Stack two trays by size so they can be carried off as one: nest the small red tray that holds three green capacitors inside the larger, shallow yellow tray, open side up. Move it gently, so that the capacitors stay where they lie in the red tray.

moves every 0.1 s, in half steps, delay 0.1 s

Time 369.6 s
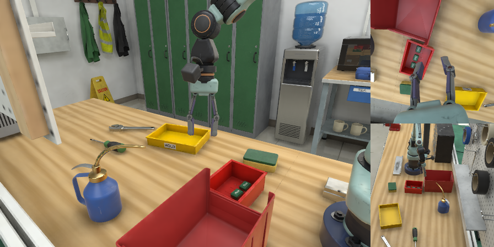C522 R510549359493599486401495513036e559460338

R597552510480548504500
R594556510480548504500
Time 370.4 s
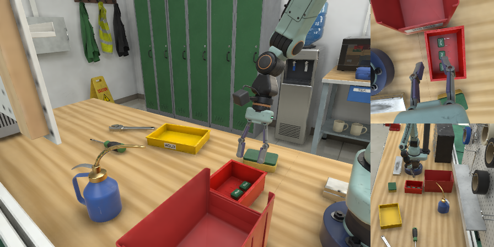C522 R537569361476593471421498561036e563462350

R509536492493518501500
R503520495
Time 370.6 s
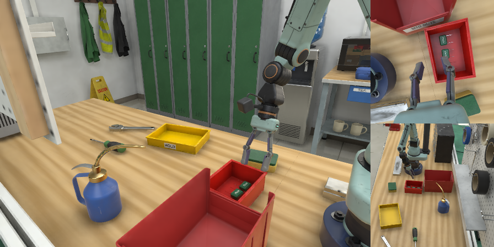C522 R538572361473592470425500566036e561464354

hold
hold
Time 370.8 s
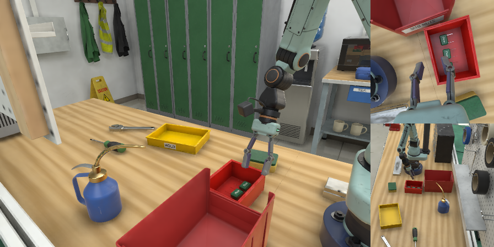C522 R538573360473591470426500567036e561465355

hold
R500504500
R499518499
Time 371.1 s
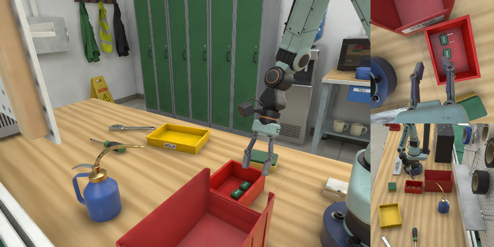C522 R538573360473591470426500567036e561465355

R496536496
R493554493
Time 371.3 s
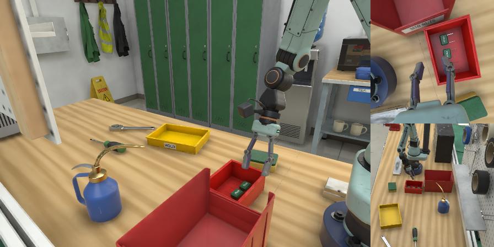C522 R538574360473592470426500567036e560465355

R492562491
R492558491
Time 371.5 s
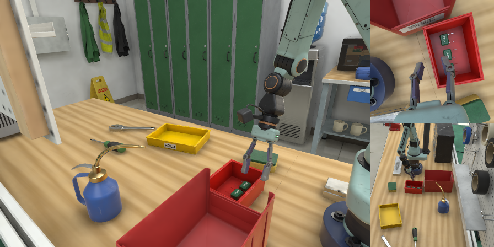C522 R538578360473591470426500567036e558468358

R493546493
R496528496
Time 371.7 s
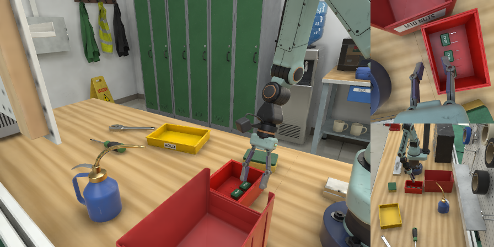C522 R537584359473591470426500567036e553473363

hold
hold
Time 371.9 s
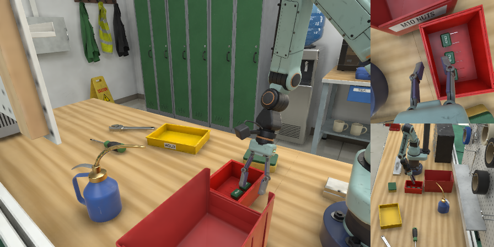C522 R537586359473591470426500567036e552475364

hold
hold
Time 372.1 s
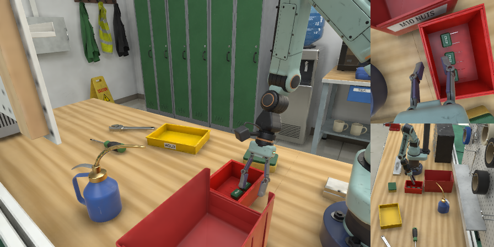C522 R537586359473592470426500567036e552475364

R501500499500500500464
hold
hold
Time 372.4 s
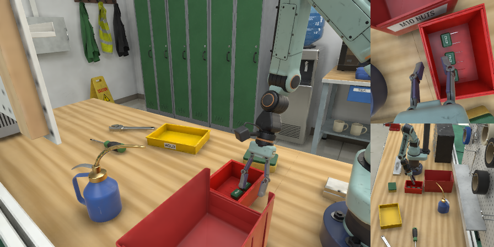C522 R537586358473592470426500567036e552475364

R500500500
hold
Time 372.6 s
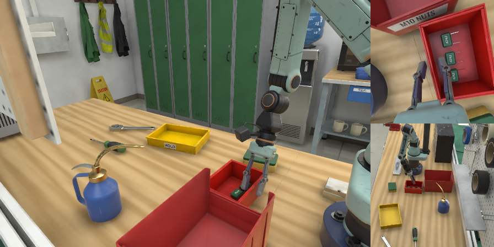C522 R537586358473592470426500567017e552475364

hold
hold
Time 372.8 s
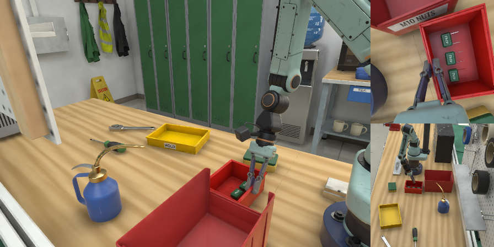C522 R537586358473591470426500567003e552475364

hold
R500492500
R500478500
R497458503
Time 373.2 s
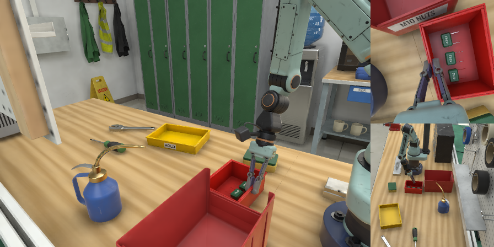C522 R537586358473592470426500567003e553474363

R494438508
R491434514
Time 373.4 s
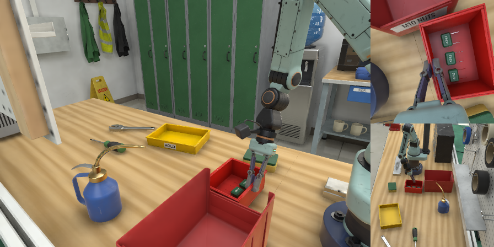C522 R537584358473592470426500567003e554473362

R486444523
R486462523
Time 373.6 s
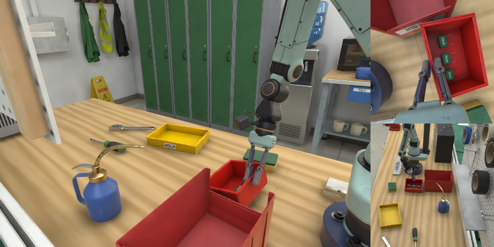C522 R536577360473592470426500567009e558467357

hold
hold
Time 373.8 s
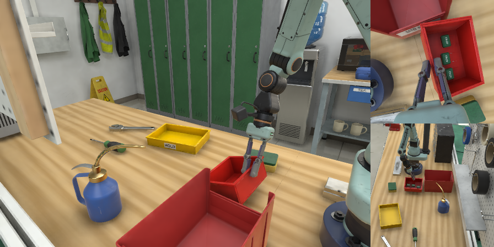C522 R535574362473592470426500567009e559466356

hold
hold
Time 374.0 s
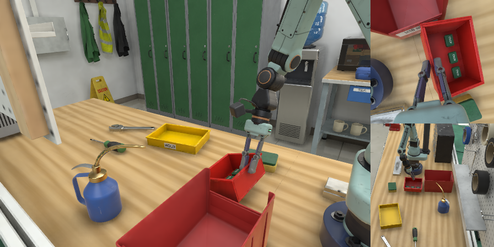C522 R534574362473592470426500567009e559466355

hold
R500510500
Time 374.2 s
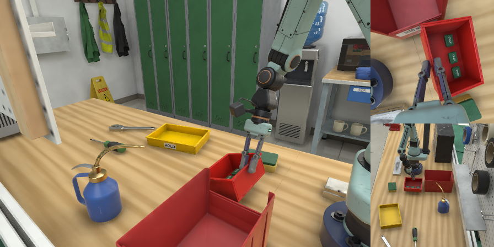C522 R534574362473592470426500567009e559466355

R500522500
R503534497
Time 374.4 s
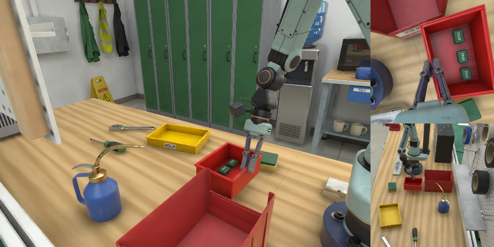C522 R534574362473592470426500567003e558467356

R507538493501500501500
R512540489
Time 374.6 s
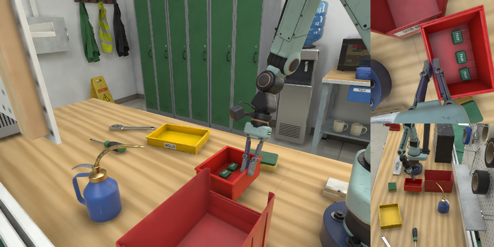C522 R535577362473591470426500567003e556469359

R515538487
R515534487
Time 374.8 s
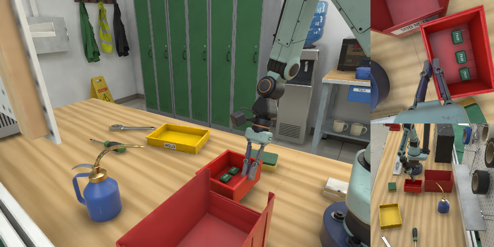C522 R535580361473591470426500567003e555471361

R513528488
R510522491
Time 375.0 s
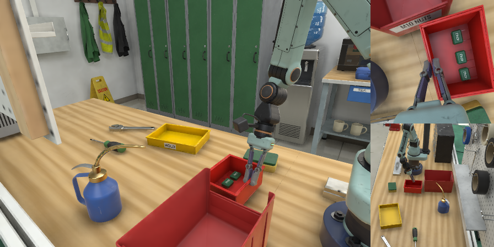C522 R537583360473591470426500567003e554473363

R509516492
R506510495
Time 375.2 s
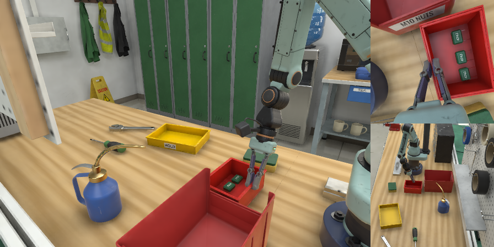C522 R537585360473591470426500567003e554473363

hold
R501504499
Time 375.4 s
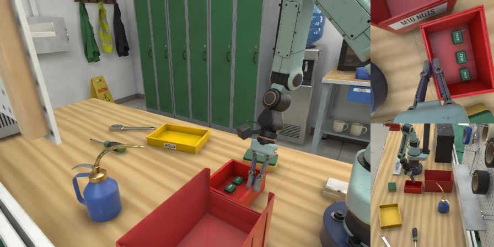C522 R538585359472591471426499567003e553474364

hold
hold
R500500500500500500500
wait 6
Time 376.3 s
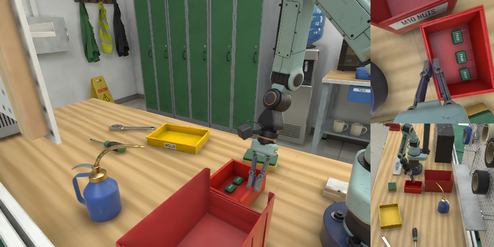C522 R538585359472591471426499567003e553474364

hold
R500500500500500500538
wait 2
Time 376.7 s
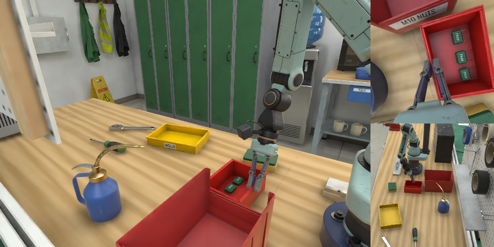C522 R538585359472591471426499567008e553474364

hold
hold
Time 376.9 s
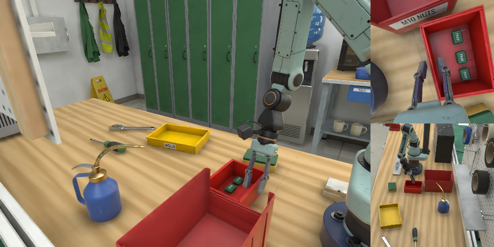C522 R538585359472591471426499567032e553474364

hold
R500496500
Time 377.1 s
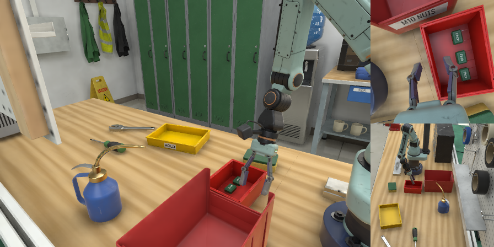C522 R538585359472591471426499567044e553474364

R497482500
R491466502
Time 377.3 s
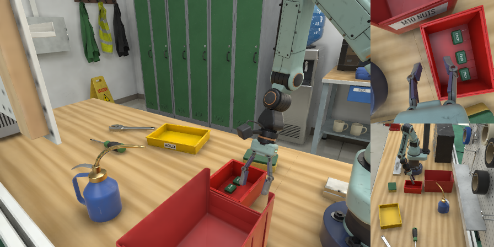C522 R538585359472591471426499567044e554473363

R465452512505500493500
R438448523511498488500
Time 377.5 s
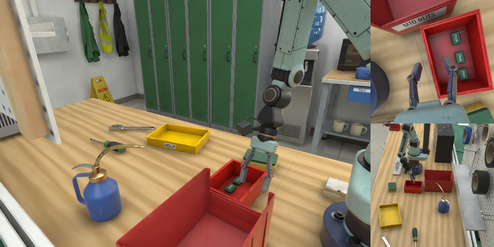C522 R537582359472592471426499567044e554472362

R407460534515498484500
R391480540518500481500
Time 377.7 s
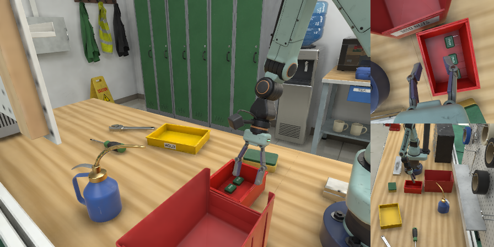C522 R532578361476593473426500567044e555469358

R387500542519500483500
R394514538518500484500
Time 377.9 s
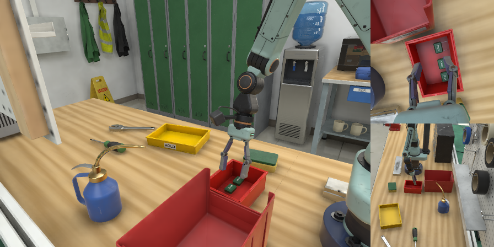C522 R522577365482596479425501567044e551469353

R419522529513500488500
R445524522
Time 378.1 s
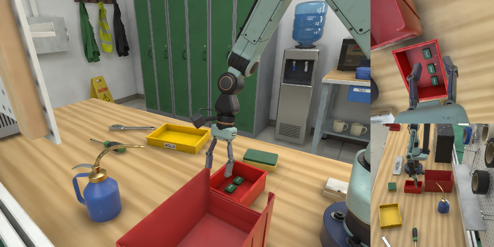C522 R514579368486598483425501566044e546472353

R469518514
hold
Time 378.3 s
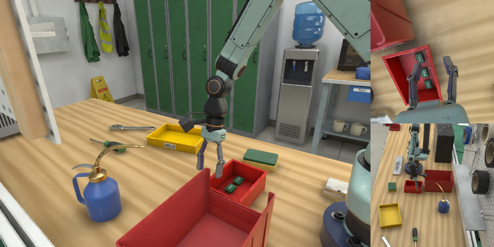C522 R511580369487598484425501567044e543474353

R494504502501500499500
hold
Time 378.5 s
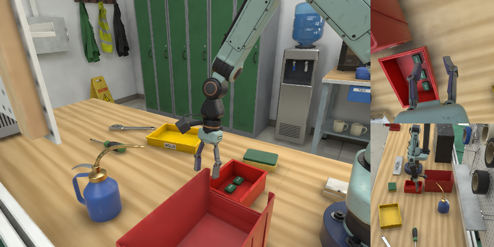C522 R510581370487598484425501567044e543474354

hold
hold
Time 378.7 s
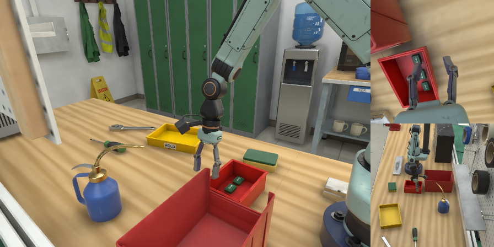C522 R510581370488598485425501567044e543474353

R501516501501502501500
R500530503
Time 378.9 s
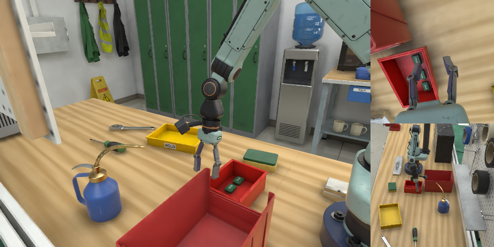C522 R510581370488598485425501567044e543474353

R500546503
R499554501501500501500
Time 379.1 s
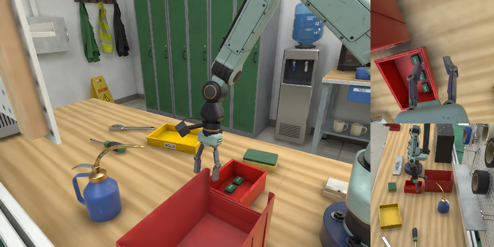C522 R510583370487598485426500567044e542475354

R499554501
R499548501
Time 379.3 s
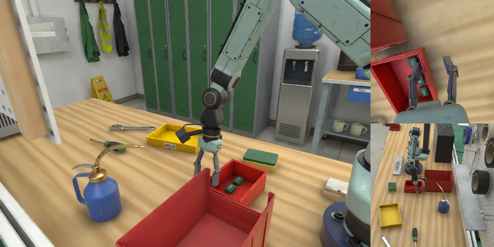C522 R510589370487598486426500567044e539479356

R500536500
R503524497
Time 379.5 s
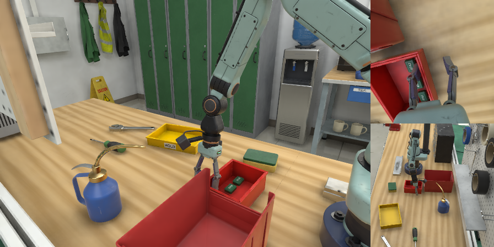C522 R510592370487598486426500567044e537482357

R509514492
R515506487
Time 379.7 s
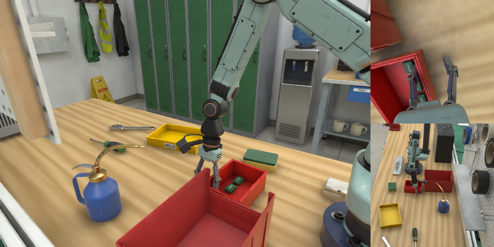C522 R510593370487598486426500567044e537482358

R521502481
R522500480
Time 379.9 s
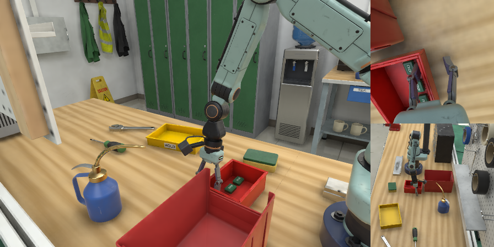C522 R511594369487598486426500567044e537482358

R522500480
R519500483
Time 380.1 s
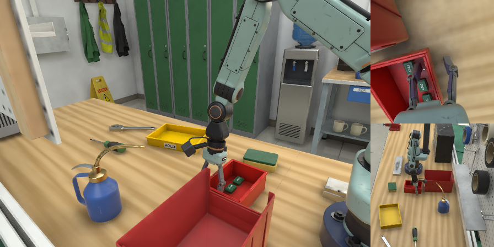C522 R513594367487598486426500567044e537482357

hold
hold
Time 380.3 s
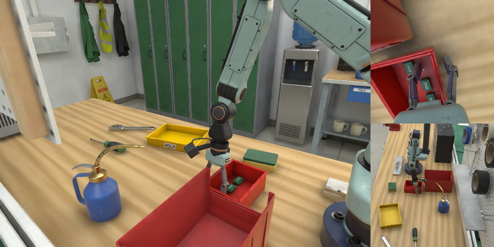C522 R515594366487598486426500567044e537481357

hold
hold
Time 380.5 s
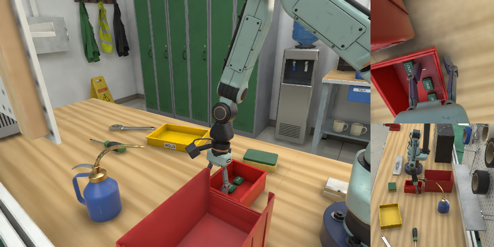C522 R515594365487598486426500567044e538481357

hold
R497490503
R492482509501500499500
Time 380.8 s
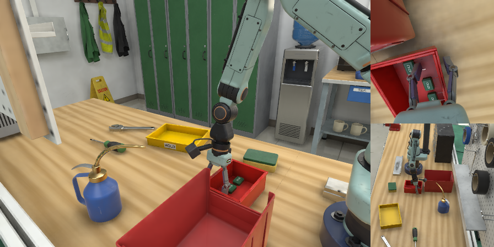C522 R515594365487598486426500567044e538481357

R493476528503500497500
R497476545503500495500
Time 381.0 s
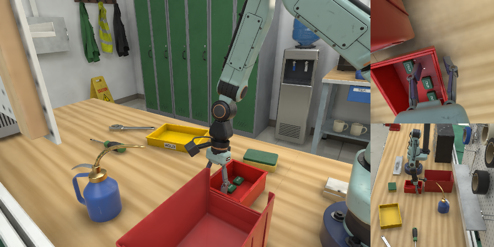C522 R514592367487598486426500567044e538480356

R509482561507500493500
R519488566509500492500
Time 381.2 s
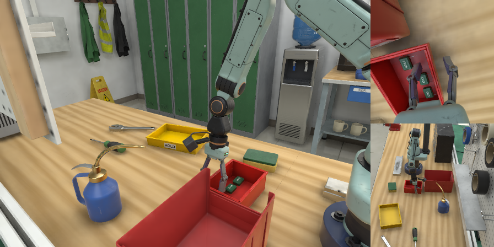C522 R515590371489599488426500567044e539479357

R522498555507500493500
R518508538
